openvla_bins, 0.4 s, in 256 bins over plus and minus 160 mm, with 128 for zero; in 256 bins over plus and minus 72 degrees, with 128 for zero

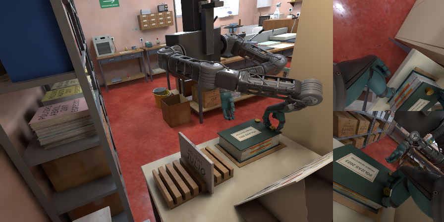R 472 70 805, 13 88 46, -34 -40 85, 33, tips 15 23 124, 24 70 125, 6 71 125, -10 40 66. L 365 17 996, 0 66 -75, -13 -74 -65, 41, tips 15 -19 124, 21 -74 125, 4 -75 125, -13 -75 121. Base. Camera 569, -12 -88 -45

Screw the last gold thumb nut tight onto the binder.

128 128 128 127 127 128 88 128 128 128 128 128 128 128 128 128 128 128 128 128 128 128 128 128 128 108 128 128 128 128 128 128 128 128 128 128 128 128 128 128 128
